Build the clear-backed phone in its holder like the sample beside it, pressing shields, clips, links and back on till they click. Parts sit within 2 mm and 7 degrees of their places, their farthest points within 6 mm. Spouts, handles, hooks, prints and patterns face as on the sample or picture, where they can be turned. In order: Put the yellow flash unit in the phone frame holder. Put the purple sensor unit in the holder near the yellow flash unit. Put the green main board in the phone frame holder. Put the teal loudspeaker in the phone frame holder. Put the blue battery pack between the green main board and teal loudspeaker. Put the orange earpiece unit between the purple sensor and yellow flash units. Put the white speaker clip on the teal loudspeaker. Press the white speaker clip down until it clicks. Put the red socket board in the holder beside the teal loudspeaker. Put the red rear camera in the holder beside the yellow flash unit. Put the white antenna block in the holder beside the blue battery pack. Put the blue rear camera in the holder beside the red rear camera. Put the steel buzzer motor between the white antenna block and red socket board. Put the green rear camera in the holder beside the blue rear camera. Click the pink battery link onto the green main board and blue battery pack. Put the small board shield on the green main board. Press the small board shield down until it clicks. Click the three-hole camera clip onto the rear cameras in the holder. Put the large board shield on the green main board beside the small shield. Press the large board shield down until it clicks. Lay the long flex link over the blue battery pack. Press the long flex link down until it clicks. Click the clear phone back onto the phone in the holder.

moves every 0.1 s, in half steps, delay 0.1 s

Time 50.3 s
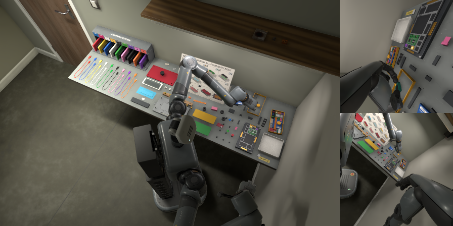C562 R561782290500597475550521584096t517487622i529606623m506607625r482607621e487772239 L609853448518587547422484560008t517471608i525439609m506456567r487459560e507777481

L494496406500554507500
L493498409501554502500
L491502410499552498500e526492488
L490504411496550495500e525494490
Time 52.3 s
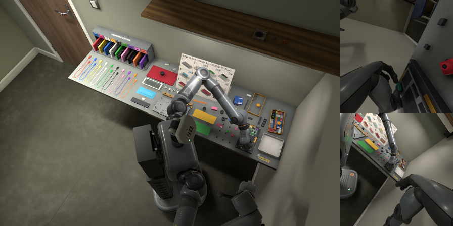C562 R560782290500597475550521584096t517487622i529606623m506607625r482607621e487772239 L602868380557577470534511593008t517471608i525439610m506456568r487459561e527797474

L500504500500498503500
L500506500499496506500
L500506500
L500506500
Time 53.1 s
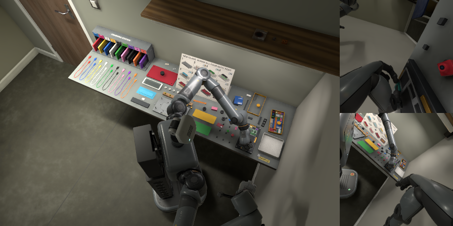C562 R560782290500597475550521584096t517487622i529606623m506607625r482607621e487772239 L602869380556578471532512594008t517471608i525439609m506456568r487459561e527797473

hold
L500498500t501498499
Li500504498
L500498500
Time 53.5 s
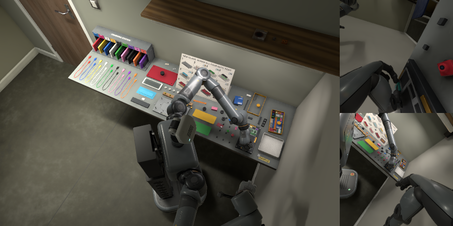C562 R560782290500597475550521584096t517487622i529606623m506607625r482607621e487772239 L602869380555578471532512594007t517471608i525439610m506456568r487459561e527797473

L498498501i500503498
L498500501
L500502500
L500504500
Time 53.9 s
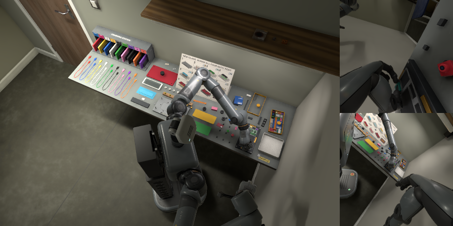C562 R560782290500597475550521584096t517487622i529606623m506607625r482607621e487772239 L602869380555578471532512594008t517471608i525439609m506456568r487459561e527797473

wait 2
Li500503499
Lt500499500i500501500
Lt500501500i500499500
Lt500502500i500498500
Lt500503500i500497500
hold
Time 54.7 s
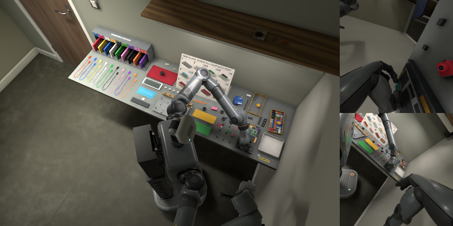C562 R560782290500597475550521584096t517487622i529606623m506607625r482607621e487772239 L602870380555578471532512594009t517472608i525438609m506456568r487459561e527798473

Lt500501500i500498500
Li500498500
hold
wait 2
L500484507501502502500t500505500i501492500m500500502r500500502
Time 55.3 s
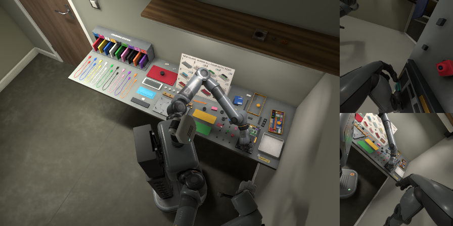C562 R561782290500597475550521584096t517487622i529606623m506607625r482607621e487772239 L602870380555578471532512594012t517474608i526435609m506456568r487459561e527798473

L501470519502508503500t500510500i501488500m500500504r500501504
L503458545507520510500t501508500m500500505r500501504e489490508
L502458570512530516500t500506500m500500504r500501504e494490505
L501470590515540521500t500502500m500500503e510494493
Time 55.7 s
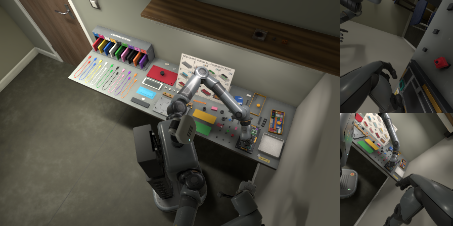C562 R560782290500597475550521584096t517487622i529606623m506607625r482607621e487772239 L602863387549581468541511591026t517483608i527424609m506456573r487460564e525796475

L502488602518548524500e527498483
L501494608522550524500
L501498608525550521500
L501498608527550520500
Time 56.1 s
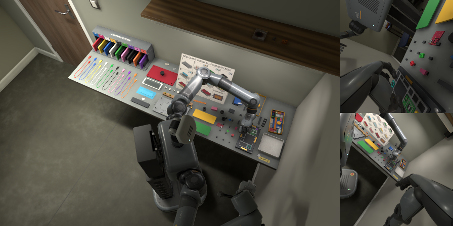C562 R561782290501597475550521584096t517487622i529606623m506607625r482607621e487773239 L601860408524592468568508573028t517484608i527423609m506456575r487460566e529795472

L499500604529550519500e549490459
L499500604531550515500
L499498604533550511500
L498500606533550508500
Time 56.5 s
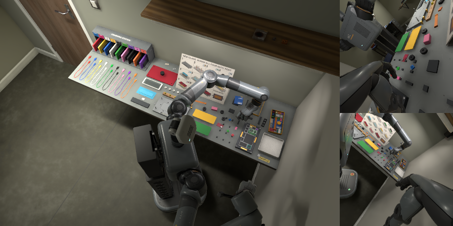C562 R561782290500597475550521584096t517487622i529606623m506607625r482607621e487772239 L600860431503598481589505545028t517484608i527423609m506456575r487460566e538794465

L498500606534550505500e517490485
L496506604534552503500e509478489
L495512602534550500500e497474500
L495526595530546498500e493488507
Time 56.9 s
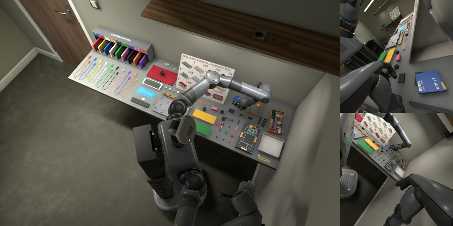C562 R560782290500597475550521584096t517487622i529606623m506607625r482607621e487773239 L599861454498600504599502510028t517484608i527423609m506456575r487460566e542792462

L496538580525538497500
L496538552518526497500
L498524528510514497500
L498512511
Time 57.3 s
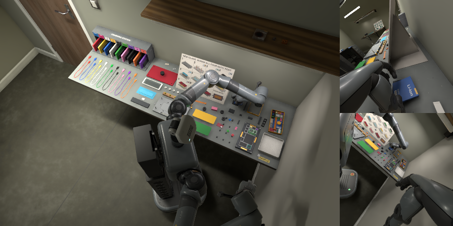C562 R561782290500597475550521584096t517487622i529606623m506607625r482607621e487772239 L598868469502598519599500487028t517484608i527423609m506456575r487460566e540792463

L500504503502502499500
L500500500
hold
hold
Lt500502503i500497505
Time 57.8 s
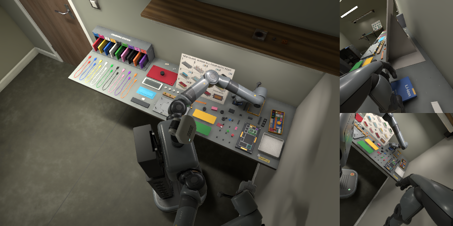C562 R561782290500597475550521584096t517487622i529606623m506607625r482607621e487772239 L598869469503598520599500485028t517484608i527423609m506456575r487460566e539792464

Lt500509511i501488513
Lt500519515i502478515
Lt500525510i502477508
hold
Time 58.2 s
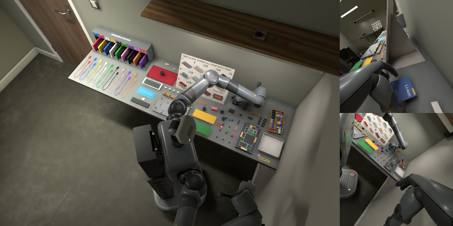C562 R561782290500597475550521584096t517487622i529606623m506607625r482607621e487772239 L598869469503598520599500485052t517498621i528403624m506456575r487460566e539792464

hold
hold
Lt500502500
hold
hold
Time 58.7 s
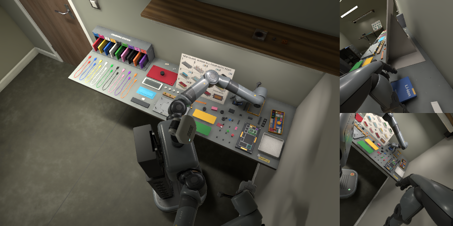C562 R561782290500597475550521584096t517487622i529606623m506607625r482607621e487772239 L598869469503598520599500485071t517513622i529395624m506456575r487460566e539792464

Lt500497501i499507501
L500502500t500492502i499513501
Lt500487502i498515501
L498504501t500489501i499506500
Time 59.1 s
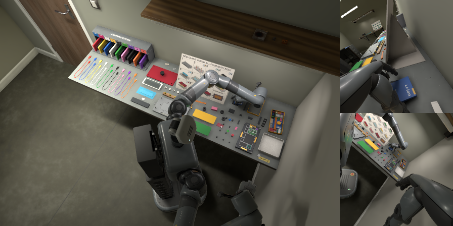C562 R561782290500597475550521584096t517487622i529606623m506607625r482607621e487772239 L598869469503598520599500485060t517508623i528405625m506456575r487460566e539792464

Lt500492500
L500502500t500496500i499507500m500500499
L500502500t500501499i500503500m500500501
Lt500499500i500501500m500500501
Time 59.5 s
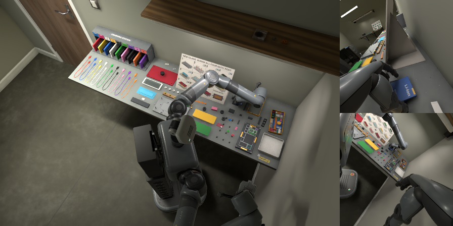C562 R560782290500597475550521584096t517487622i529606623m506607625r482607621e487772239 L598869470503598520599500485047t517498624i527413625m506456574r487460566e539792464

L500502500t500490500i499508500m500500499r500500499
L500504500t500498500i500499500m500500499r500500501
L499506498t500497500i500503500r500499500
L499508498t500503500i501495500m500500501r500500501
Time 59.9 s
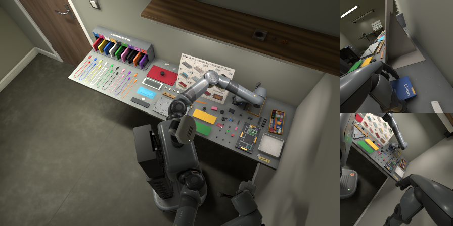C562 R561782290500597475550521584096t517487622i529606623m506607625r482607621e487772239 L598870470503598520599500485041t517493624i527415625m506456574r487460566e539793464

L500506500
L500504500
L500502500
hold
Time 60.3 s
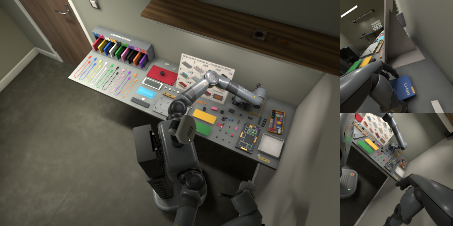C562 R561782290500597475550521584096t517487622i529606623m506607625r482607621e487772239 L598871469503598520599500485045t517495624i527412625m506456575r487460567e540793464

hold
hold
Lt500497500i500505500
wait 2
Lt500498500i500505500
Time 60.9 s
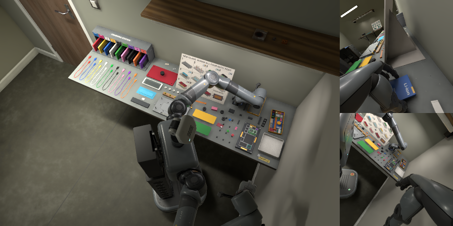C562 R561782290500597475550521584096t517487622i529606623m506607625r482607621e487772239 L598872469503598520599500485040t517493624i527417625m506456575r487460567e540794464

Lt500498500
Li500505500
Lt500502500i500501500
Lt500497500i500505500m500500499r500500499
Lt500493500i499507499m500500497r500500497
Lt500493500i499508499
Lt500493500i499509499m500500497r500500497
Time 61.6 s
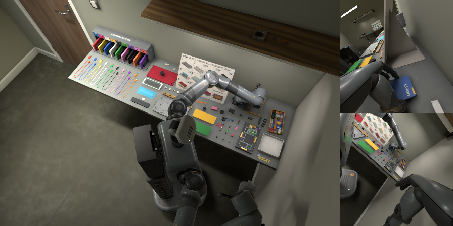C562 R560782290500597475550521584096t517487622i529606623m506607625r482607621e487772239 L598871469503598520599500485037t517492624i527419625m506456574r487460566e540794464

Lt501494500m500500497r500500497
Lm500500497r500500497
Lm500500497r500500497
Lm500500497r500500497
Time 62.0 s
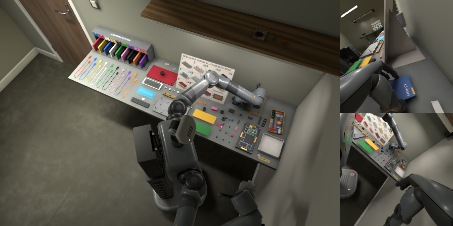C562 R560782290500597475550521584096t517487622i529606623m506607625r482607621e487772239 L598872470503598520599500485037t516491624i527420625m506456569r487460562e540794464

L500492497
L501478492m500500497r500499497
L502460472500502500500
L503444446500504500500e504466495
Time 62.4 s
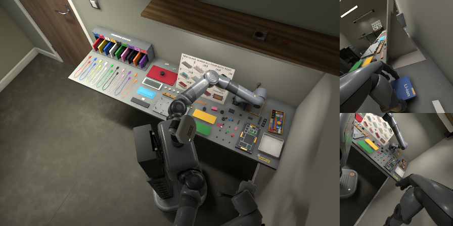C562 R561782290500597475550521584096t517487622i529606623m506607625r482607621e487772239 L598869468503598520599500485037t516491624i526421625m506456566r487459558e539793464

L504450420500506500500t501493500m500499498r500499499e514460482
L504474403500508500500e522468472
L505494395501508502500e530488463
L508500395500508500500e536484454
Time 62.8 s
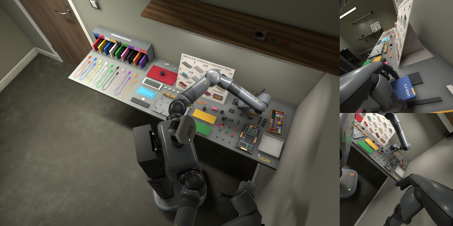C562 R560782290500597475550521584096t517487622i529606623m506607625r482607621e487773239 L599861450505598520598499480037t516491624i526421625m506455564r487458557e542786461

L506500396500508500500e537484449
L504500393500508500500e534494448
L506500392498508501500e533506447
L506498392498508501500e532506442
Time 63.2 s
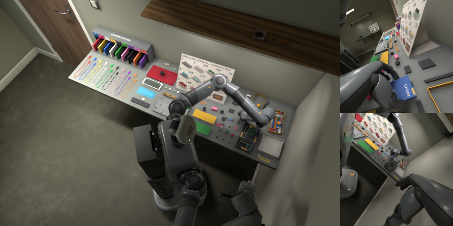C562 R560782290500597475550521584096t517487622i529606623m506607625r482607621e487773239 L600861427506598520597500474037t516491624i526421625m506455564r487458557e549783450

L507500394500508500500e529492432
L505502395499510498500e531488423
L506508402499508498500
L504522413500506500500
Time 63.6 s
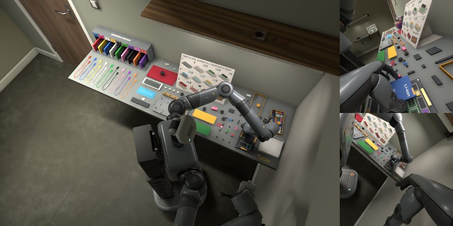C562 R561782290500597475550521584096t517487622i529606623m506607625r482607621e487772239 L602861404507598520595500468037t516491624i526421625m506455564r487458557e556783436

L505530435498506501500
L503524463
L501514484
hold
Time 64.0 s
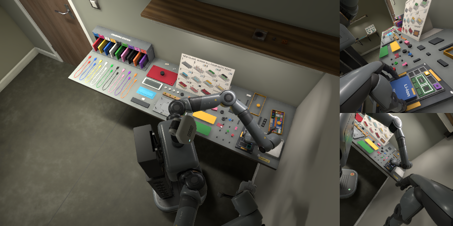C562 R561782290500597475550521584096t517487622i529606623m506607625r482607621e487772239 L603866392507598519594500465037t516492624i526421625m506455564r487458557e560788424

hold
hold
hold
L500502500503498498500
L500504500505498494500
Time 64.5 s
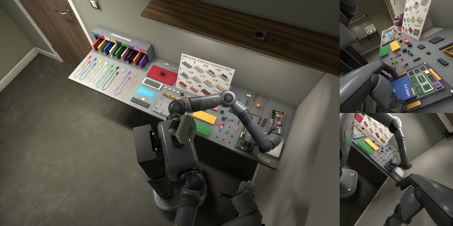C562 R561782290500597475550521584096t517487622i529606623m506607625r482607621e487772239 L603867392507598519594500465037t516492624i526421625m506455564r487458557e560789424

hold
L500504500
hold
hold
hold
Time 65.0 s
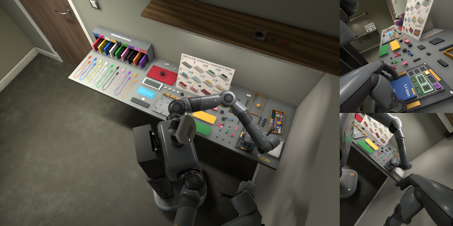C562 R560782290500597475550521584096t517487622i529606623m506607625r482607621e487772239 L603867392510597522594498465037t516492624i526421625m506455564r487458557e560789424

Lt501496500i500504500
Lt500501500i500501500
Li500499500
Lt500501500i500498500
Lt500501500i500497500
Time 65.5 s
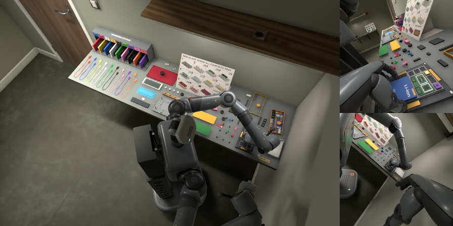C562 R560782290500597475550521584096t517487622i529606623m506607625r482607621e487772239 L603867392510597522594498465039t516493624i527420625m506455564r487458557e560789424

L500504500
Lt500501500
Lt500499500i500497500
Lt500498500
Lt500497500i500497500
Li500497500
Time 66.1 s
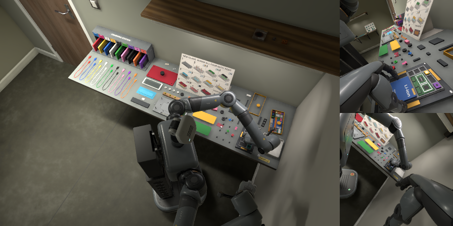C562 R560782290500597475550521584096t517487622i529606623m506607625r482607621e487772239 L603867392510597522594498465040t516494624i527419625m506455564r487458557e560789423

Lt501497500i500504501m500501511r500502510
Lt501497500i500505500
hold
Lt500502500i499505500
